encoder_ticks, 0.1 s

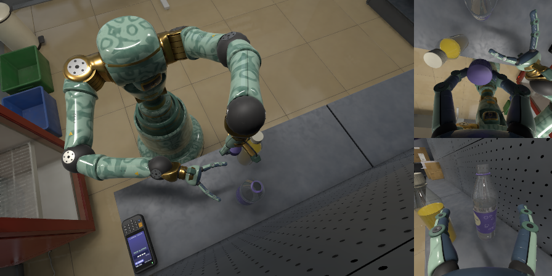R joints 88 25 -78 92 35 -14 134, 548 96 172, 57 82 -5, 82 -57 0, 83, tips 0 -50 96, 0 50 97. L joints 134 21 -104 51 116 -109 128, 503 145 261, 0 0 -100, 14 -99 0, 23, tips 0 13 94, 0 -21 96. Torso joints 221. Camera 635 19 750, -35 15 -92, 40 92 0
3052,2335,1161,3092,2449,1889,3569,83,0,-50,96,0,50,97,3572,2289,861,2628,3364,813,3505,23,0,13,94,0,-21,96,221

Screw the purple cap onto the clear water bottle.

3023,2315,1172,3066,2428,1904,3558,83,0,-49,97,0,50,97,3572,2289,861,2628,3364,813,3504,9,0,-17,73,0,24,43,221
